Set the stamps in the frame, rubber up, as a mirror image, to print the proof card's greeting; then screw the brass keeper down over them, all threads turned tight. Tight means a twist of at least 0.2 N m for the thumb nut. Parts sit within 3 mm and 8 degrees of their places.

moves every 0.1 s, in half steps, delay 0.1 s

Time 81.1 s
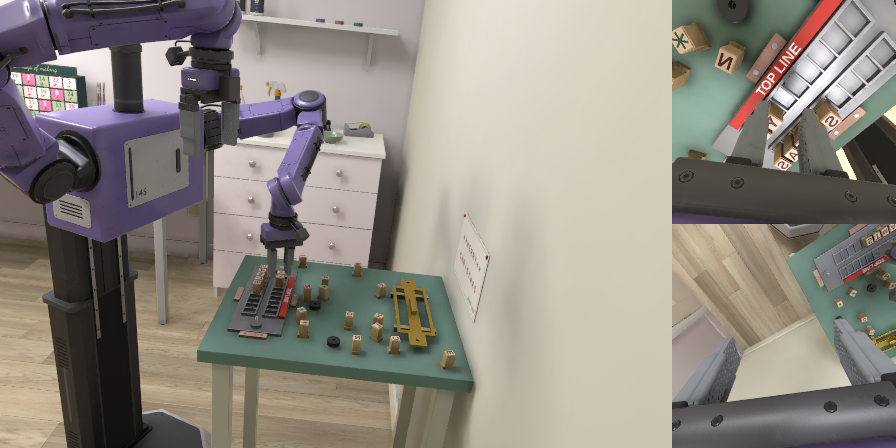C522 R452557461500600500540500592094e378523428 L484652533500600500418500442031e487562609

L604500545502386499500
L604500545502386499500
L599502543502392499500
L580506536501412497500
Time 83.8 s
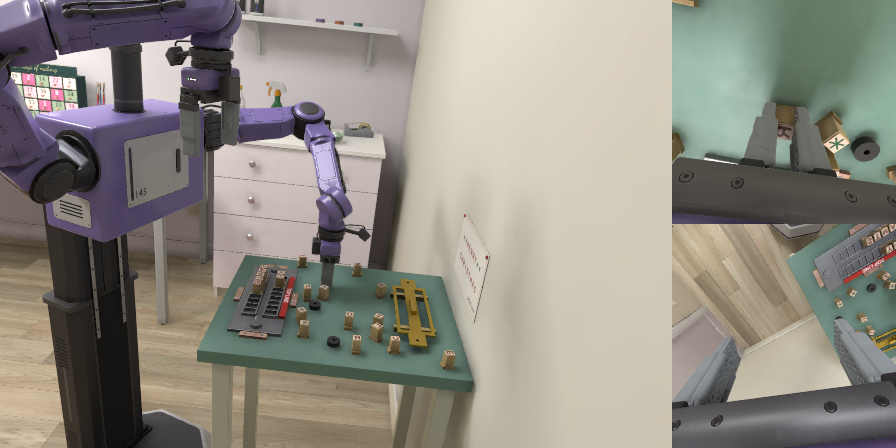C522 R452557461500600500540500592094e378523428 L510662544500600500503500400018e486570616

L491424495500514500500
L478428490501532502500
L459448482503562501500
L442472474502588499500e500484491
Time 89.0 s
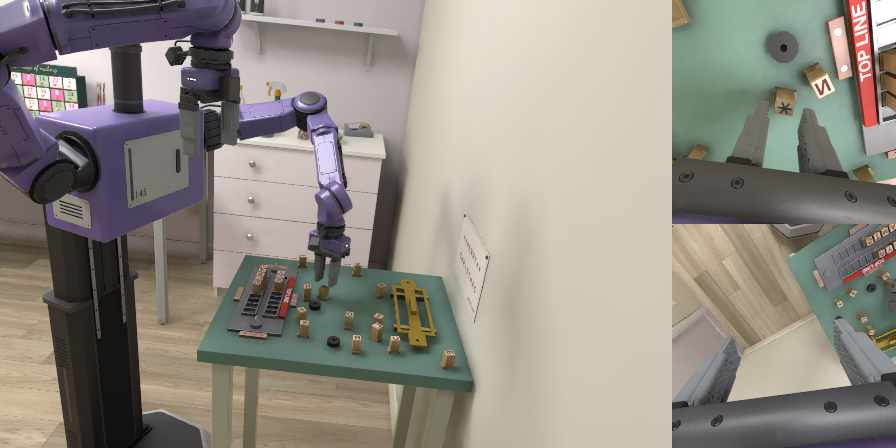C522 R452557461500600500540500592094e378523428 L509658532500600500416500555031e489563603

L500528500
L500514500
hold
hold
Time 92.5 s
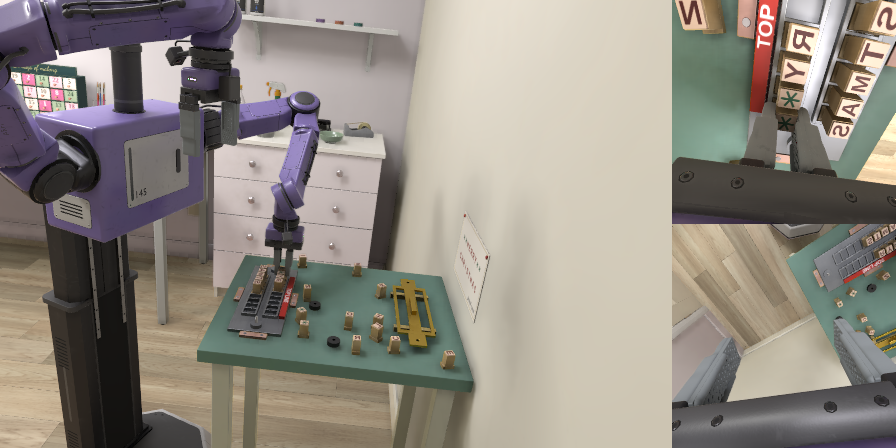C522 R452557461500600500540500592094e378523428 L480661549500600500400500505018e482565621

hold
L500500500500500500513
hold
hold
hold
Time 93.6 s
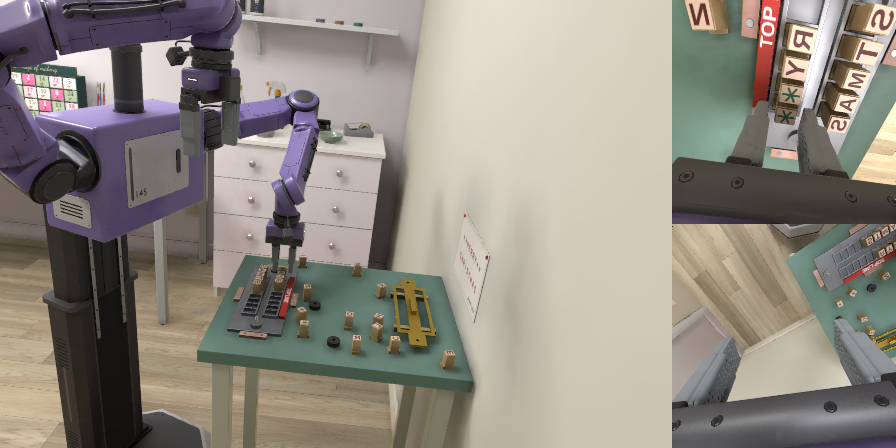C522 R452557461500600500540500592094e378523428 L480655549500600500400500505031e480562625

L544484586500472500500
L560496616500462500500
L555506611500464500500
L540514587500472500500
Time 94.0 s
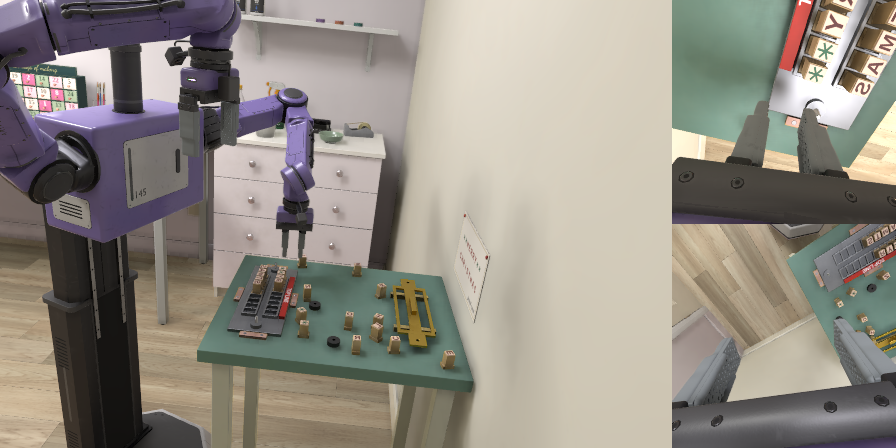C522 R452557461500600500540500592094e378523428 L488652564500600499401500488031e466569642

L523514549502484499500
L512508521
hold
hold
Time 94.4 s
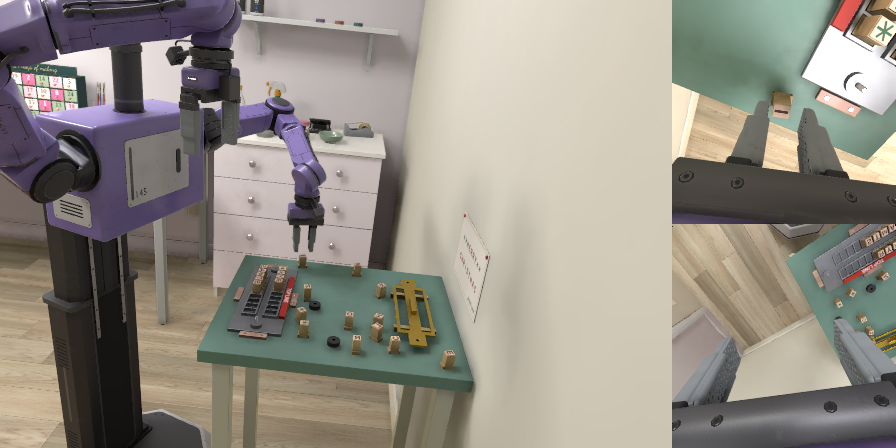C522 R452557461500600500540500592094e378523428 L492654572500600499402500479031e461574647

hold
hold
hold
L500522500500498500500
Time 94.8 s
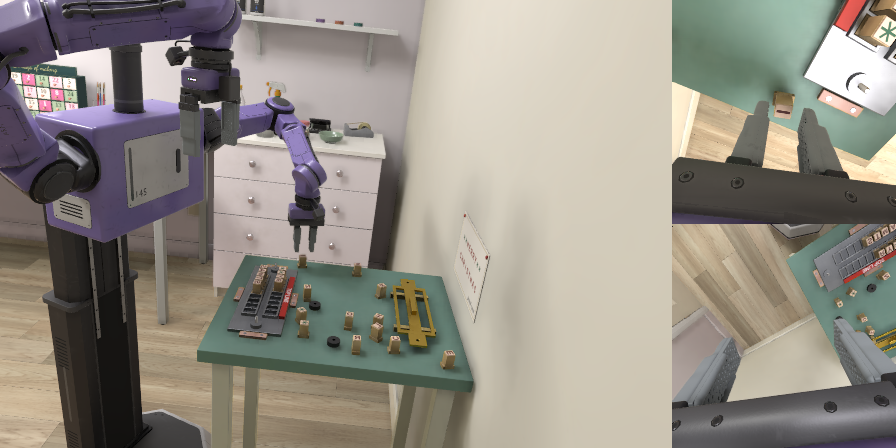C522 R452557461500600500540500592094e378523428 L492654573500600500402500479031e461574647

L500542500
L500552500
L500546500
L500530500
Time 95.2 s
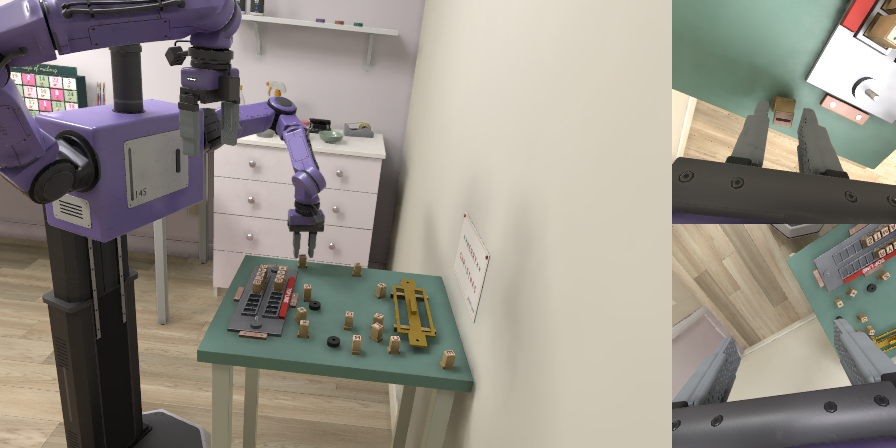C522 R452557461500600500540500592094e378523428 L492660572500600500402500478031e464573644

hold
hold
hold
hold
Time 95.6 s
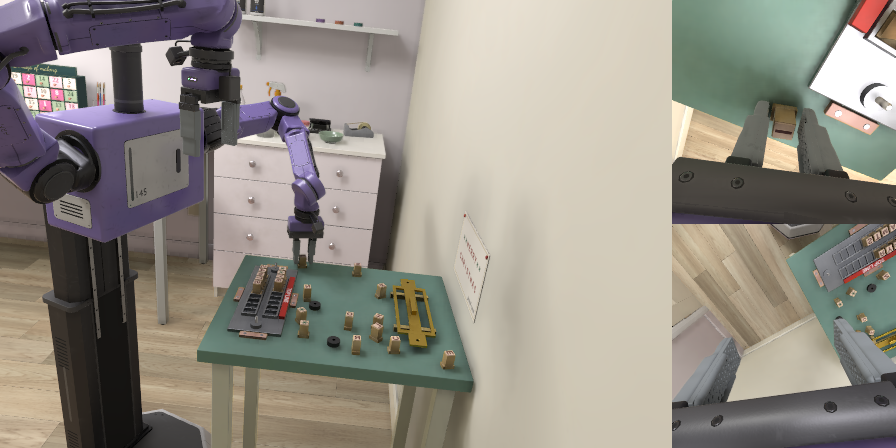C522 R452557461500600500540500592094e378523428 L492663573500600500402500478031e465573644

L500500500500500500469
hold
hold
hold
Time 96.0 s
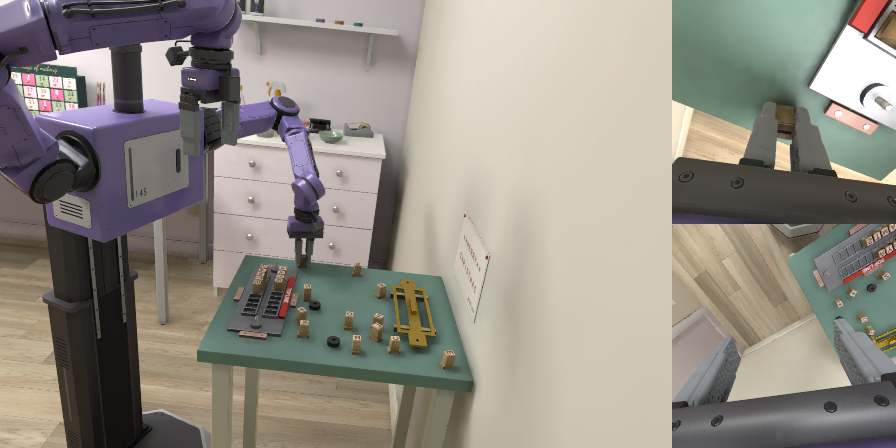C522 R452557461500600500540500592094e378523428 L492663573500600500402500478018e465573644

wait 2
L500470500
L499442498
L491424484500502500500
L479428464501506502500
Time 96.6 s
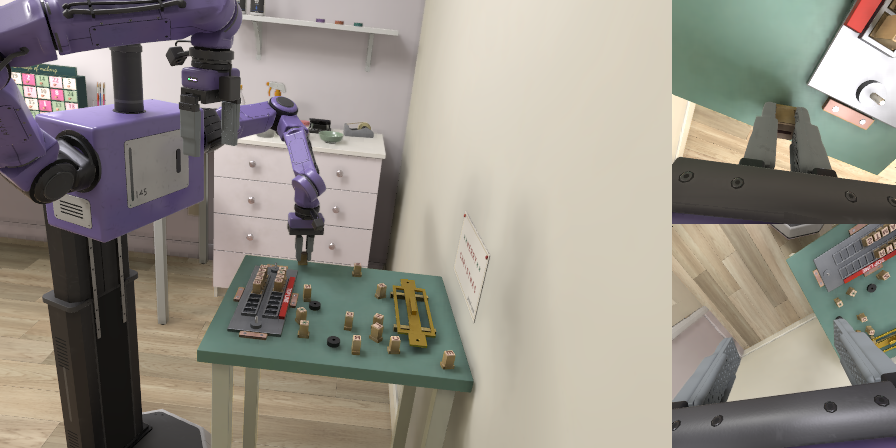C522 R452557461500600500540500592094e378523428 L492657572501600500402500478018e462573646

L466448430501512502500
L452472401501516502500e573434420
L441490382500518500500e587440392
L434498372498518501500e586454375
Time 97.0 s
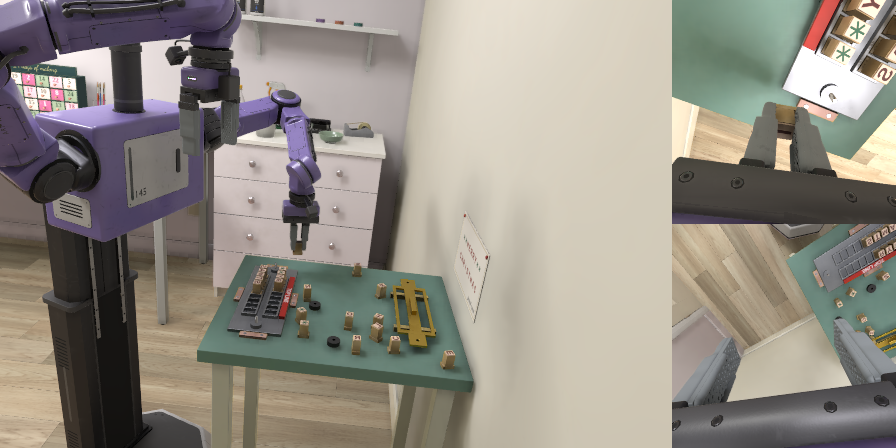C522 R452557461500600500540500592094e378523428 L486649560500600501401500485018e473563634

L432500371498520501500e579468365
L432502371496520502500e566480362
L434502372496520502500
L437502377496518502500
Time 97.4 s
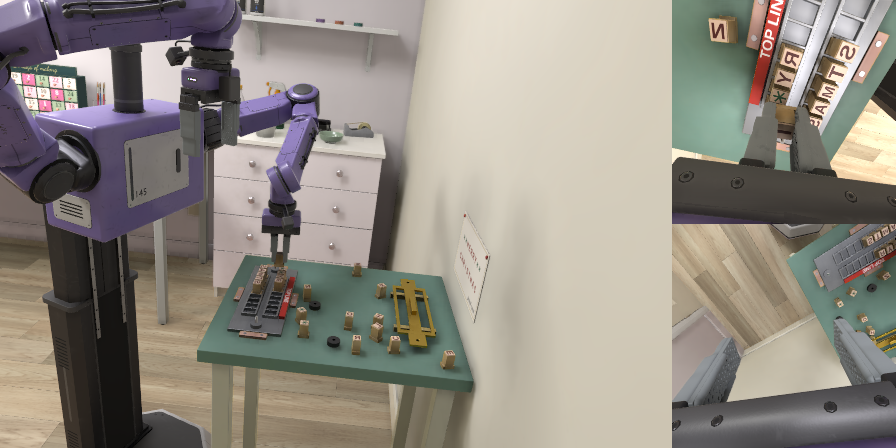C522 R452557461500600500540500592094e378523428 L475648538500600501400500497018e486558609

L447504399498514501500
L461508425498510501500
L478508457
L490504483
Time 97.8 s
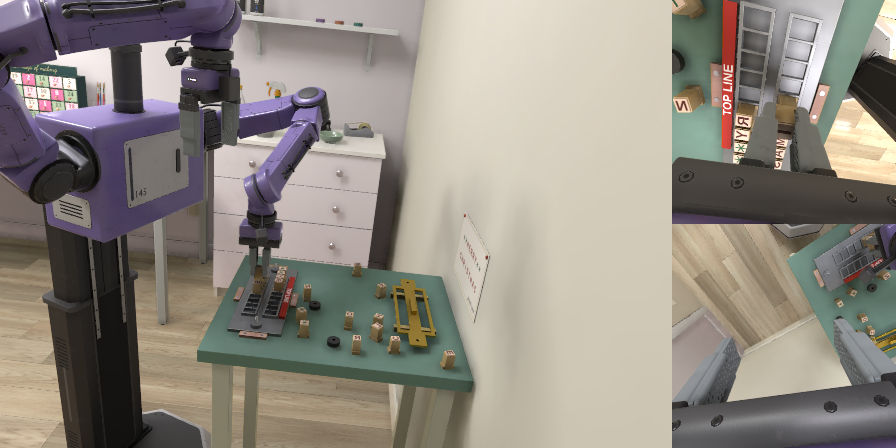C522 R452557461500600500540500592094e378523428 L466649521500600501400500505018e489558592

hold
hold
hold
L502520499
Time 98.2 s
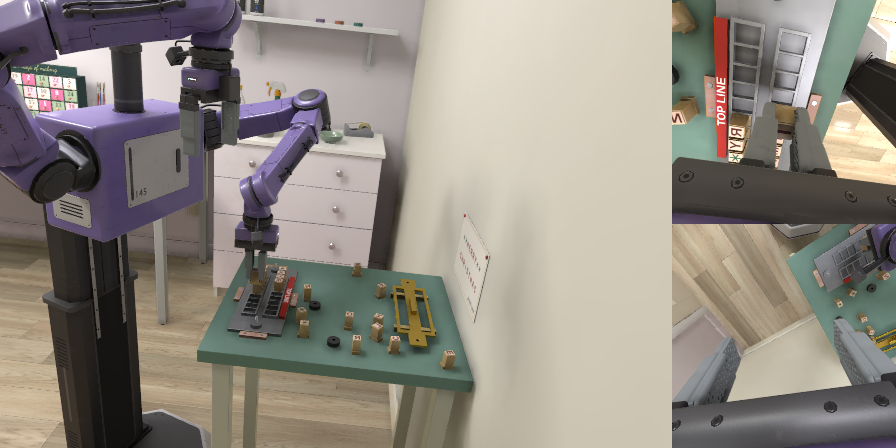C522 R452557461500600500540500592094e378523428 L466650520500600500400500505018e489558592

L502540499
L502550499500498500500
L502548499
L500538500
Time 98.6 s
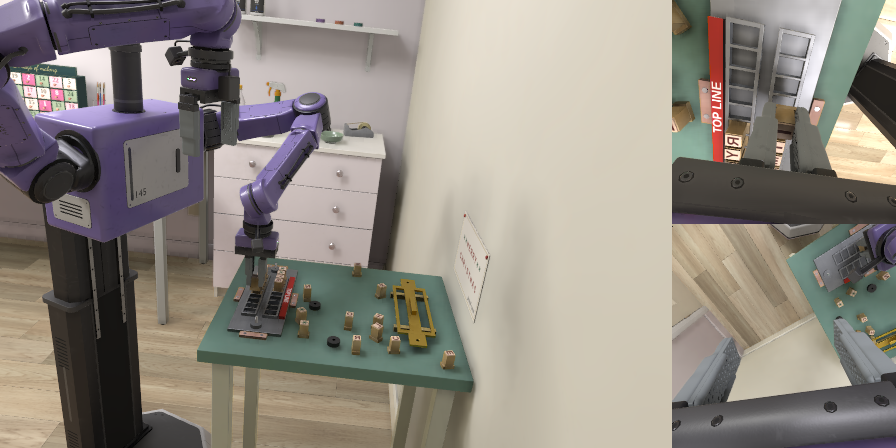C522 R452557461500600500540500592094e378523428 L466656520500600500400500505018e491562589

L500530500
L498518501
hold
hold
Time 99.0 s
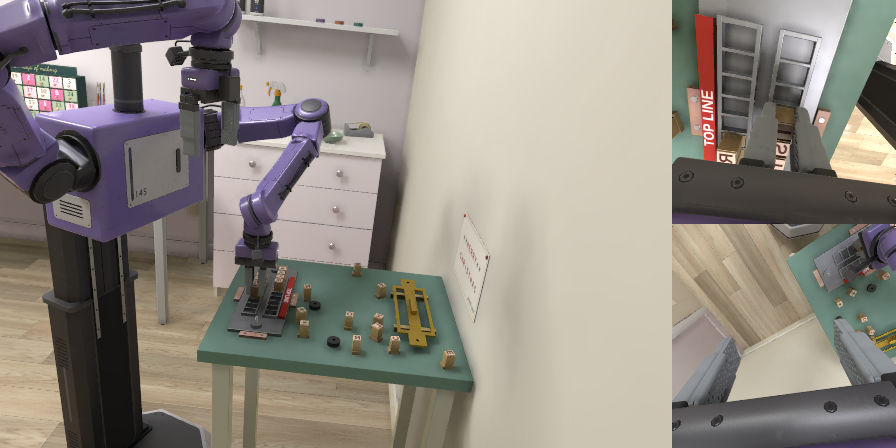C522 R452557461500600500540500592094e378523428 L466661520500600500400500504018e491564588

hold
L500500500500500500513
hold
hold
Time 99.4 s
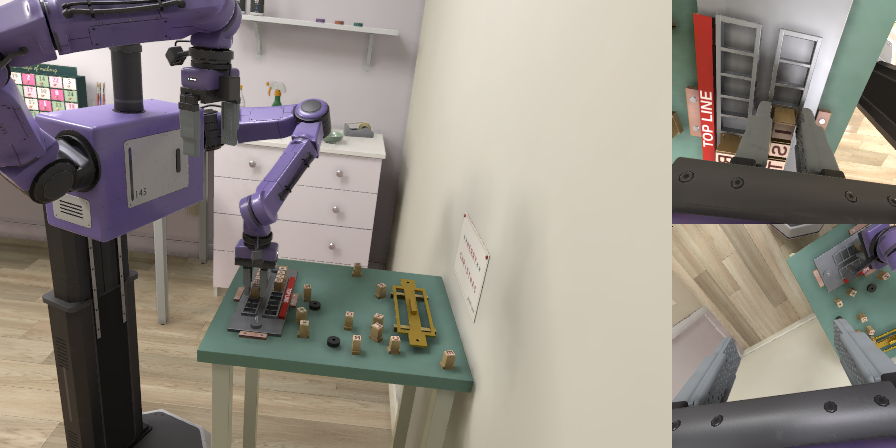C522 R452557461500600500540500592094e378523428 L466661520500600500400500504031e491564588

hold
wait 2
L500468500
L503442501500498500500
L512442503500484500500
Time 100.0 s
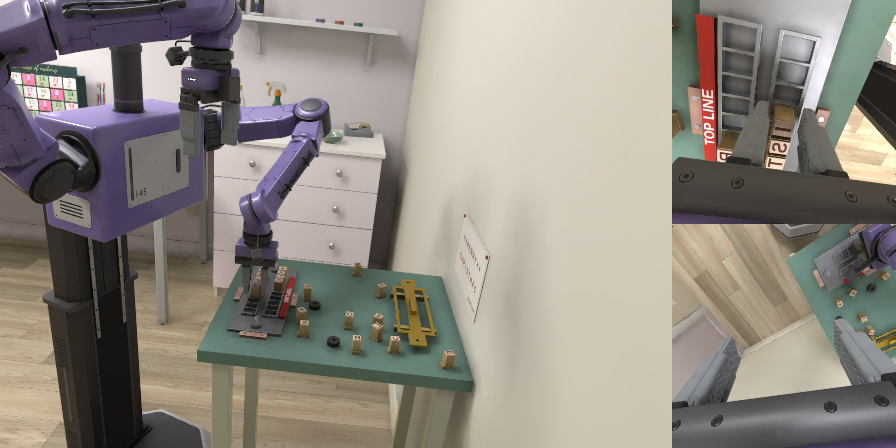C522 R452557461500600500540500592094e378523428 L466657520500600500400500504031e490562590

L526464508500464500500
L551486514500432500500
L573496519500404500500
L588500523500386500500
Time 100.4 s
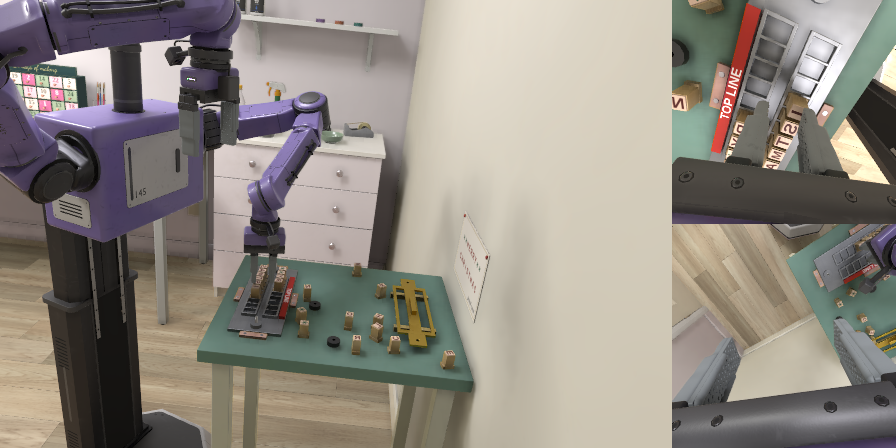C522 R452557461500600500540500592094e378523428 L473652522500600500405500470031e490561596

L590500524500378500500
L592500524500376500500
L593500525500374500500
L593500525502374499500
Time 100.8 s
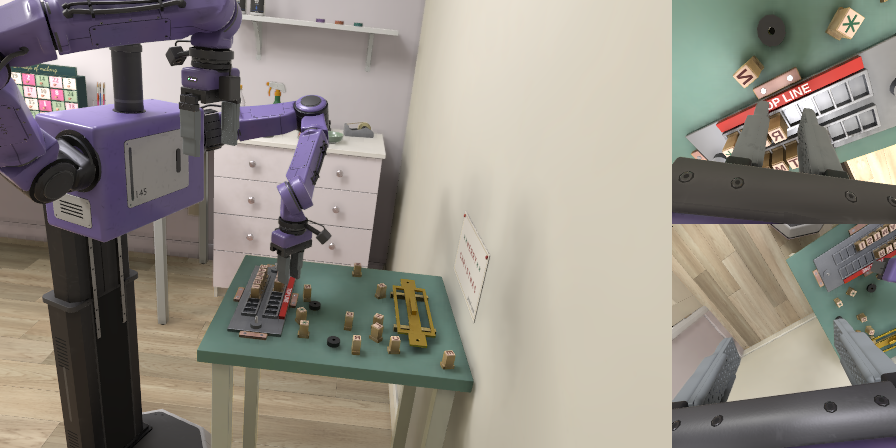C522 R452557461500600500540500592094e378523428 L490652526499600500451499413031e489565604

L593500525502374499500
L593500525502376499500
L593500525500376500500
L592500524500374500500
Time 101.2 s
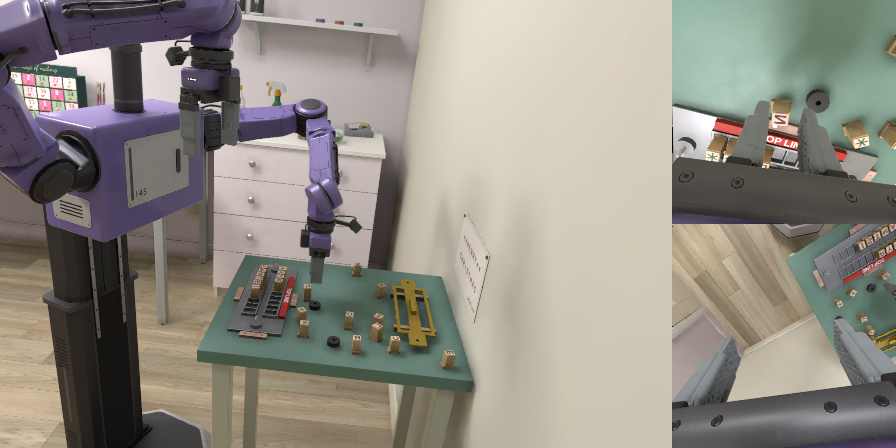C522 R452557461500600500540500592094e378523428 L506652531499600500525500403031e489567607

L590500524499374498500
L592500524501374497500
L593500525502376499500
L593500525502376499500
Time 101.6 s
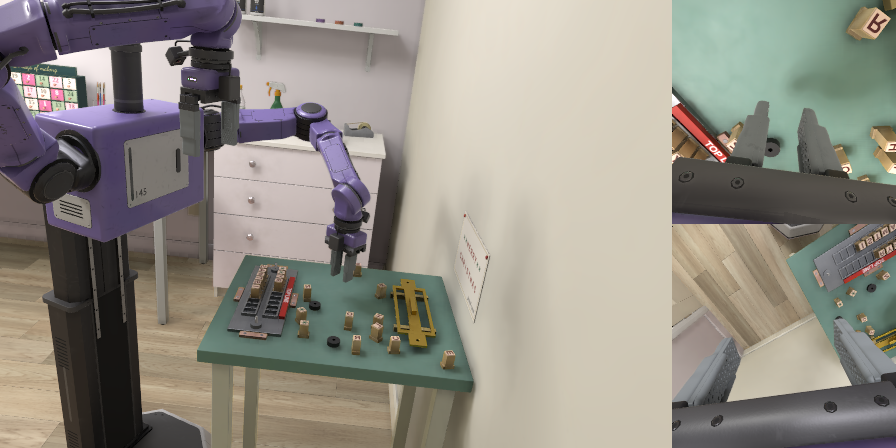C522 R452557461500600500540500592094e378523428 L522652535500600500585500448031e489570607

L593500525500376500500
L590500524499376498500
L587498522499380498500
L570500518502402499500
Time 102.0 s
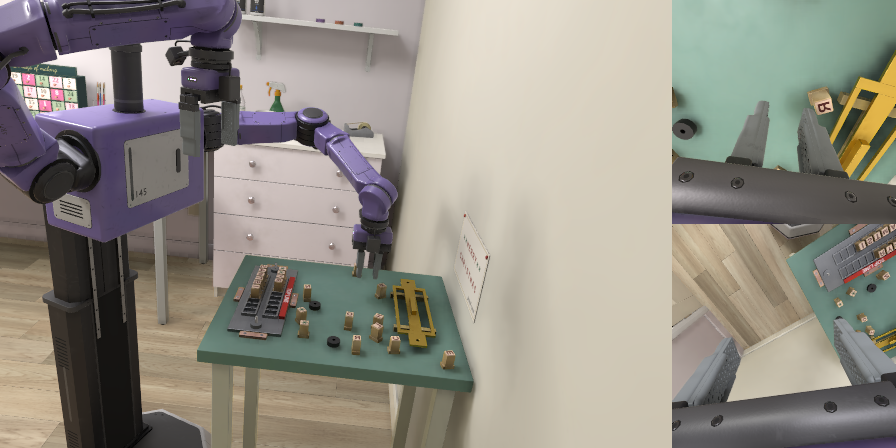C522 R452557461500600500540500592094e378523428 L539652539500600500598500521031e490573604

L551500514502430499500
L528502507500462500500
L512500503499484498500
L503500501
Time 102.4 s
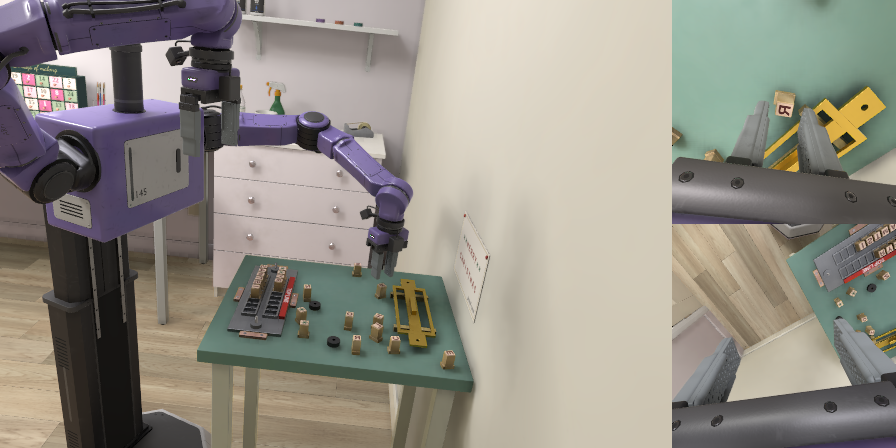C522 R452557461500600500540500592094e378523428 L545652541499600500586501550031e491575601

hold
hold
L500522500500500500500
L499542498
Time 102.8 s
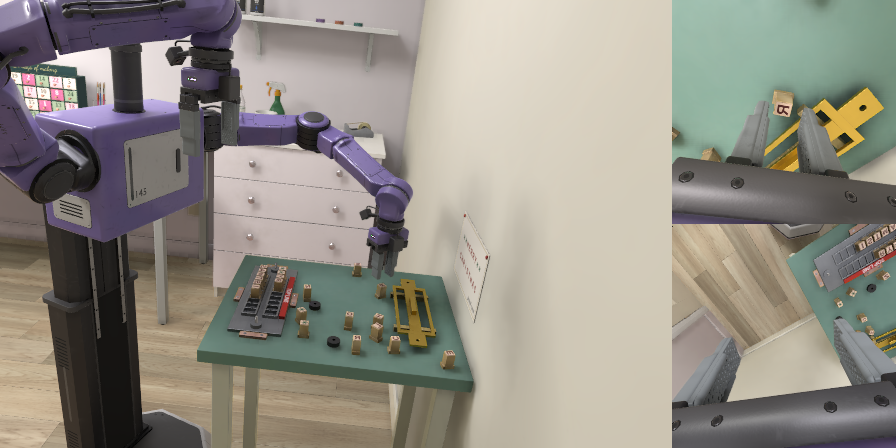C522 R452557461500600500540500592094e378523428 L545653541500600500586500551031e491575601

L499554498
L499546498
L500530500
hold
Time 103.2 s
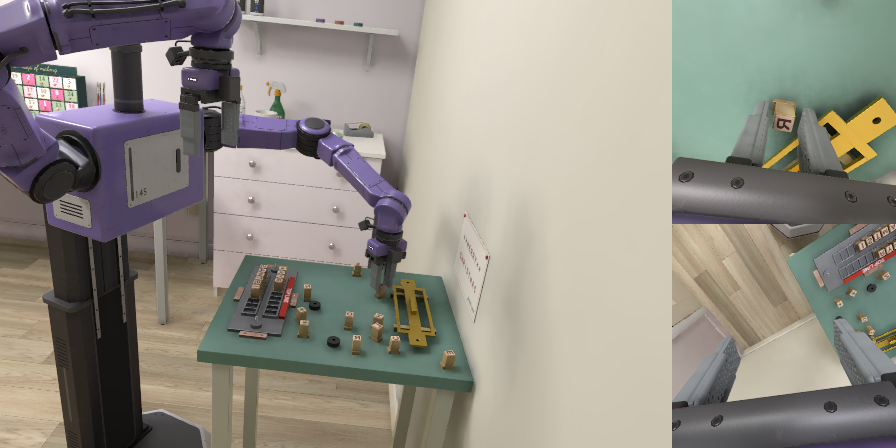C522 R452557461500600500540500592094e378523428 L545661541500600500586500551031e491579599

hold
hold
hold
L500500500500500500469
hold
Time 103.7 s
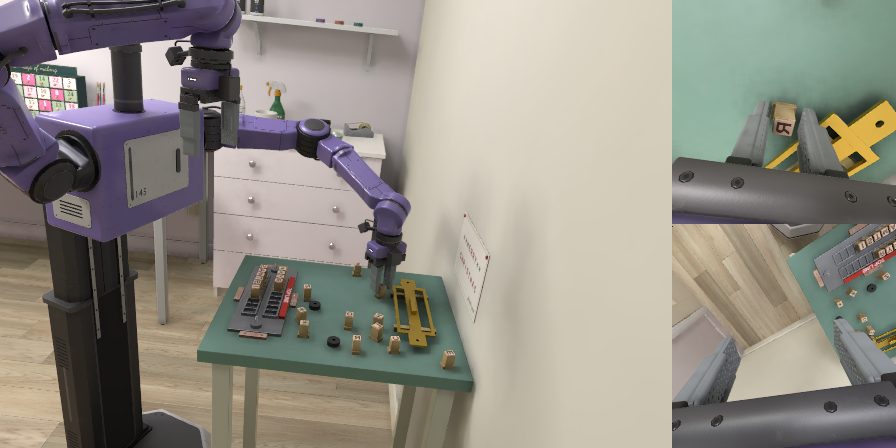C522 R452557461500600500540500592094e378523428 L545662541500600500586500551026e491579599

hold
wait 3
L500472500
L498444501500502500500
L490424498500516500500
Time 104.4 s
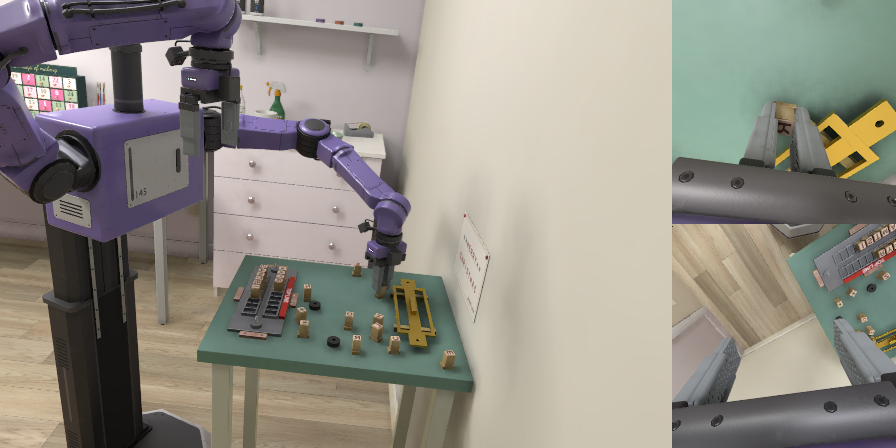C522 R452557461500600500540500592094e378523428 L545659541500600500586500551018e491577600

L476426496500536500500
L456446490500568500500
L441470486500596500500
L428490482501614502500
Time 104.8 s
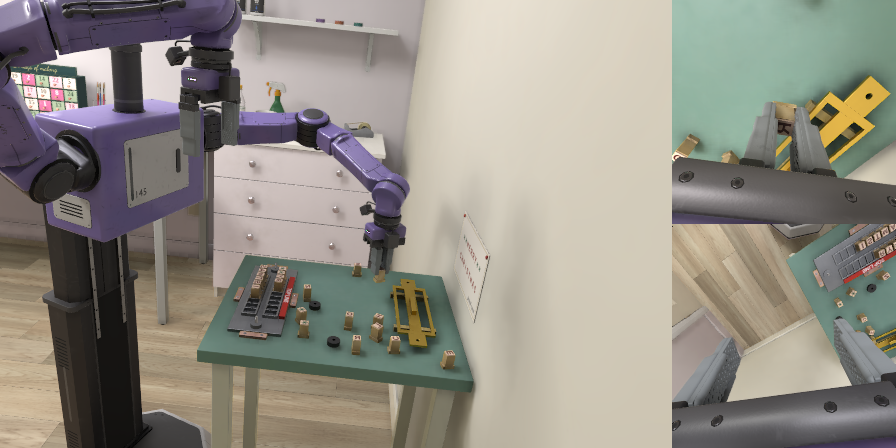C522 R452557461500600500540500592094e378523428 L540648540500600500597500526018e490571604

L424498482501622502500
L421500481501624502500
L421500481500626500500
L421500481500626500500
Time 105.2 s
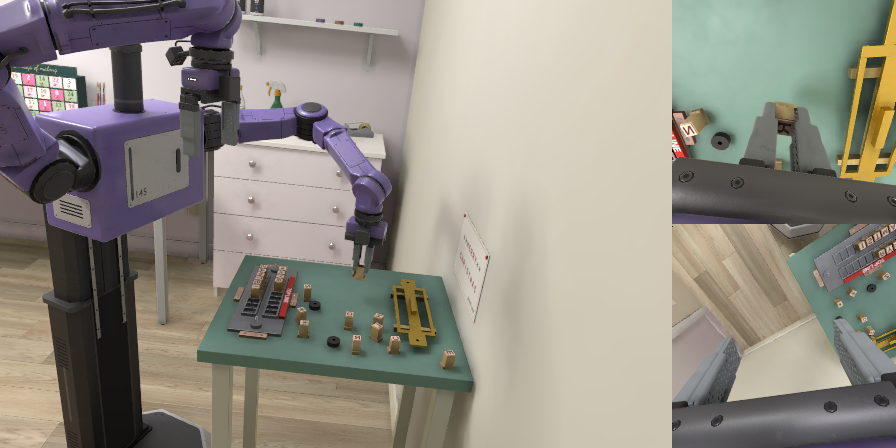C522 R452557461500600500540500592094e378523428 L527647537500600500589500454018e489568608

L421500481500626500500e496494511
L423500480501626502500
L423500480501626502500
L423500480501626502500
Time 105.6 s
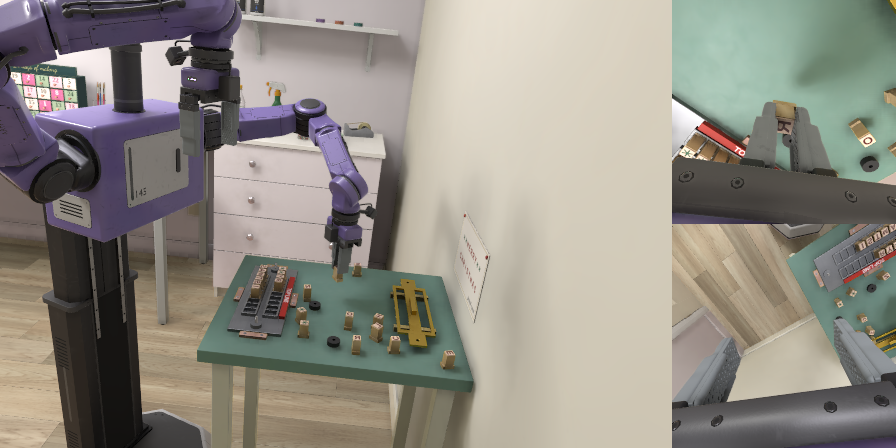C522 R452557461500600500540500592094e378523428 L513647533500600500532500405018e488566609

L421498481500626500500
L421500481500624500500
L421500481498626501500
L421500481501626502500
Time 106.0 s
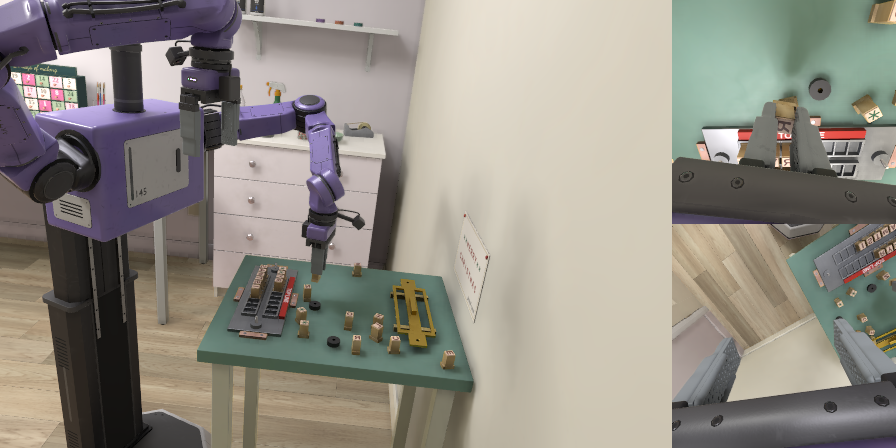C522 R452557461500600500540500592094e378523428 L500647530501600500457501410018e488563607

L421500481501626502500
L423498480501624502500
L426500483501618502500
L441502486500596500500
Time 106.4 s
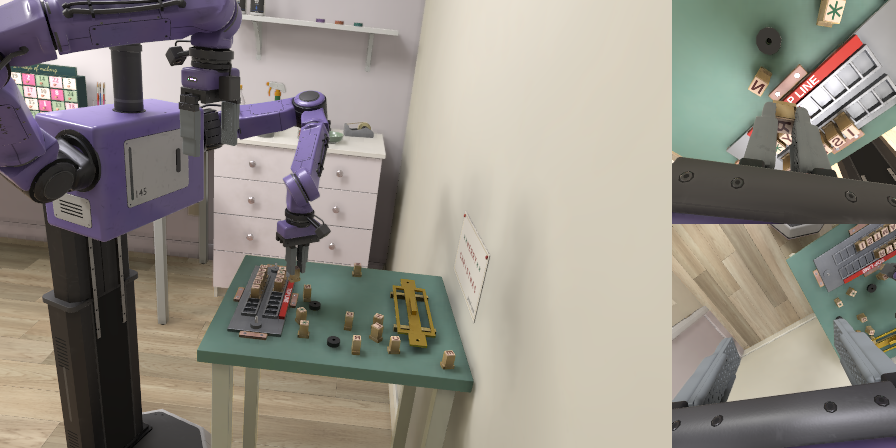C522 R452557461500600500540500592094e378523428 L486647526500600501406500465018e488560603

L458506491500570500500
L476506496499540503500
L490504498
hold
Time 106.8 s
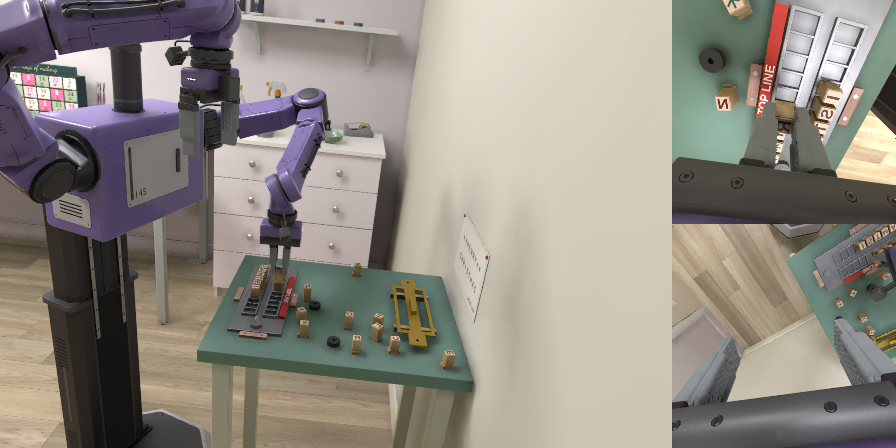C522 R452557461500600500540500592094e378523428 L479648525500600500400500504018e488559601

L500500500500500500500
hold
L500504500
L500520500
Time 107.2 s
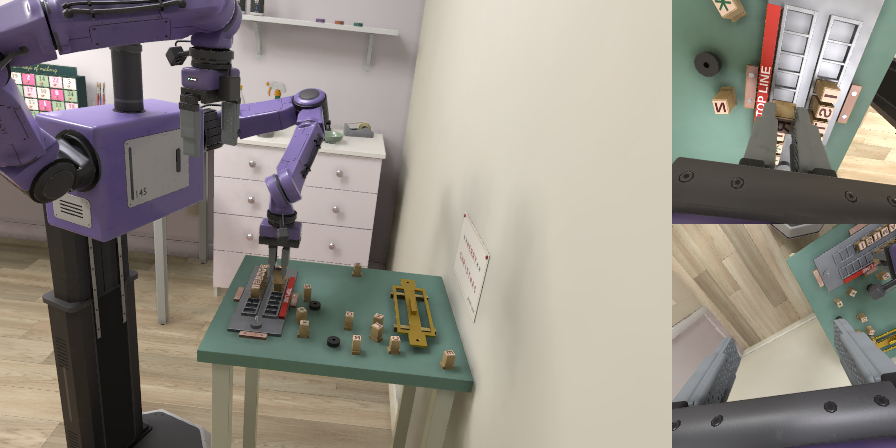C522 R452557461500600500540500592094e378523428 L479648525500600500400500505018e489559601

L499538503
L499548503
L501546502
L500538500
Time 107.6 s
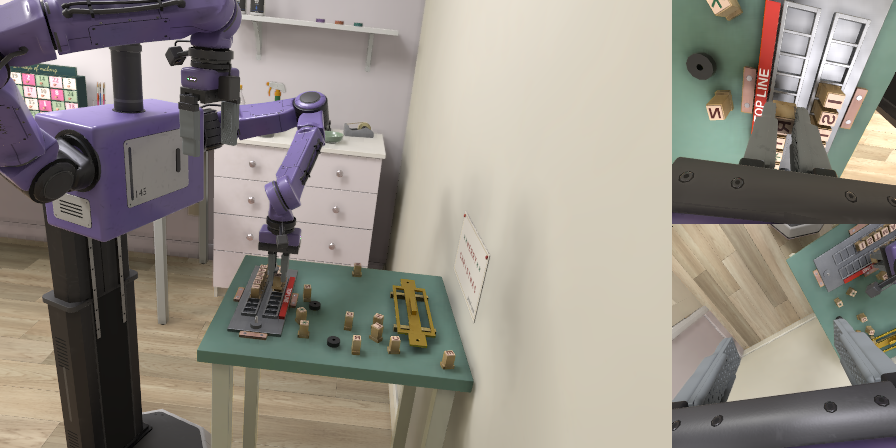C522 R452557461500600500540500592094e378523428 L479654525499600501400499505018e490562599

L500530500
L500518500
L500508500
hold
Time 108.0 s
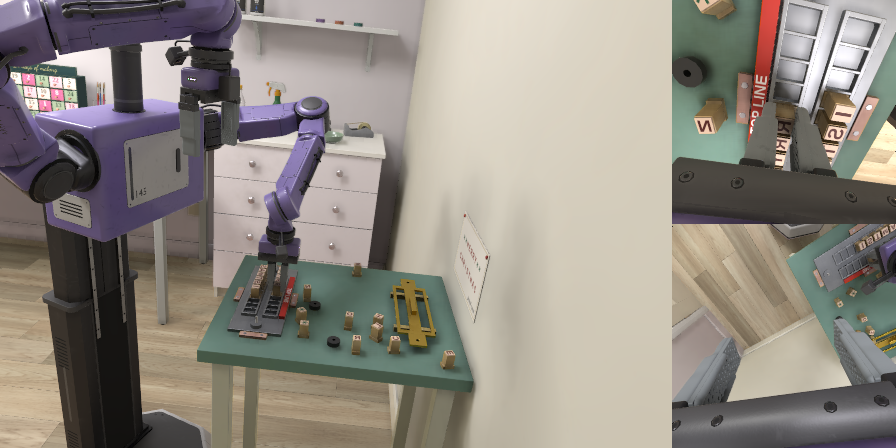C522 R452557461500600500540500592094e378523428 L479659525500600500400500505018e490564598

hold
L500504500500502500513
hold
hold
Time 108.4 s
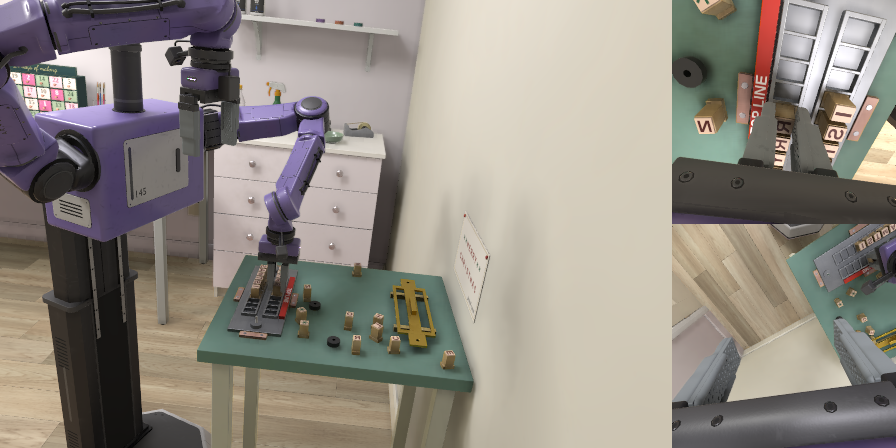C522 R452557461500600500540500592094e378523428 L479659525500600500400500505031e490564598

hold
hold
hold
L500478500
L500460500
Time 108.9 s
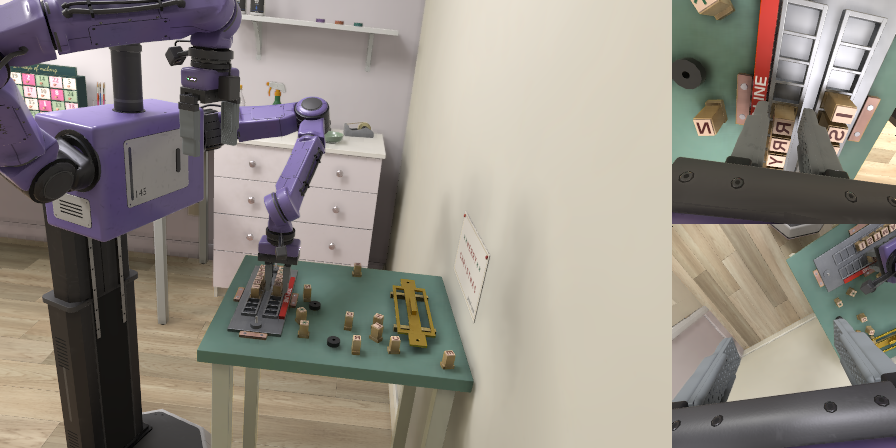C522 R452557461500600500540500592094e378523428 L479659525500600500400500506031e490564598

L500454500
L500466500
L498482501
L500492500
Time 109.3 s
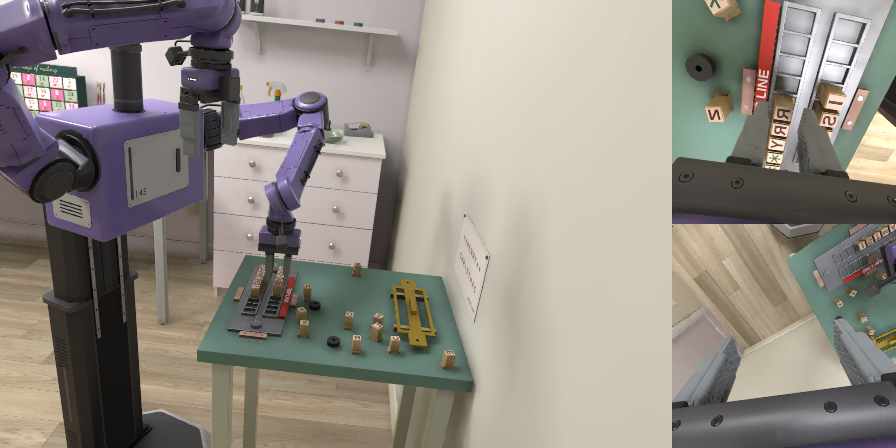C522 R452557461500600500540500592094e378523428 L479652525500600500400500506031e489561600

hold
hold
hold
hold
B500500496
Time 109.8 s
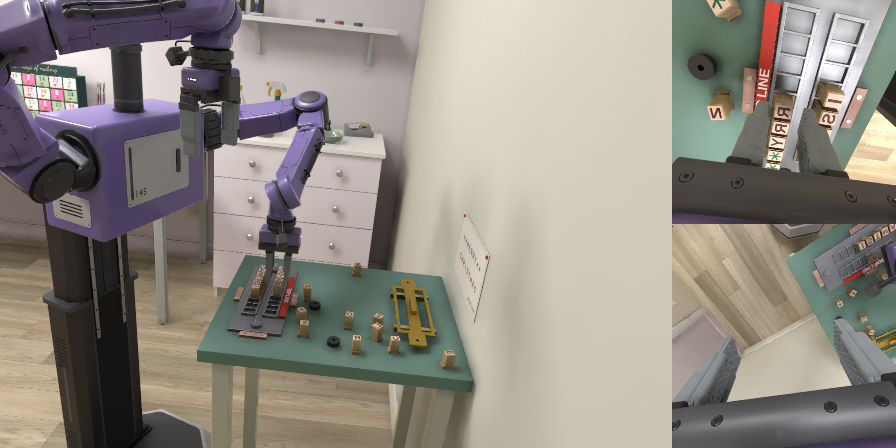C522 R452557461500600500540500592094e378523428 L479652525500600500400500506031e489561600

B500500484
B500500467
R498500496 B500500451
R495500494 B500500439
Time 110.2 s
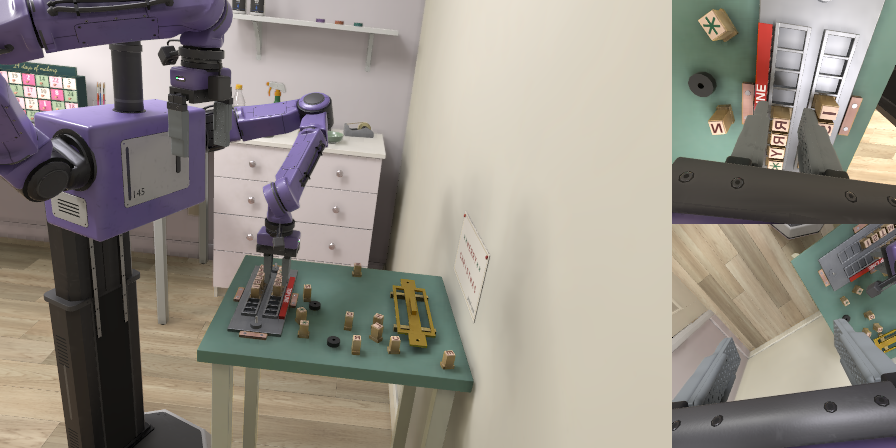C522 R446557456500600500548500588094e368523428 L477652517500600500401500514031e494561590

L496500495 B500500433
B500500433
B500500438
B500500446
